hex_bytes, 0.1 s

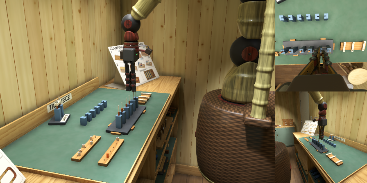R -28 303 1067, 0 100 0, 27 0 96, 6. Camera 444, 0 29 96, 100 0 0

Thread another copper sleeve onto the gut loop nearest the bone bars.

7F77F981F800800800FF6
